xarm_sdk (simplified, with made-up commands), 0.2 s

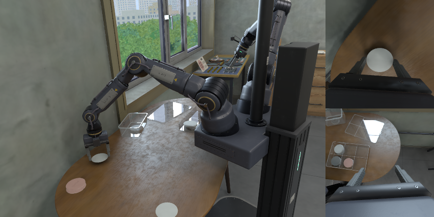R 399 -472 1064, 43 27 -86, 54 -84 0, 88. L 501 511 779, 0 0 -100, -42 -91 0, 79. Base. Camera -460 919 1398, 70 -61 -37, -68 -73 -6
right.set_servo_cartesian([398.5, -472.2, 1064.3, 179.8, -30.8, 32.5])
right.set_gripper_position(684)
left.set_servo_cartesian([501.0, 511.2, 778.7, 180.0, 0.0, -24.9])
left.set_gripper_position(614)
base.move(0.0, 0.0, 0.0)

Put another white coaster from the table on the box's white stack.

right.set_servo_cartesian([398.0, -472.7, 1064.2, 179.8, -30.9, 32.4])
left.set_servo_cartesian([493.4, 468.8, 798.8, 180.0, 0.0, -24.9])
left.set_gripper_position(606)
base.move(-0.2, -0.1, 0.0)
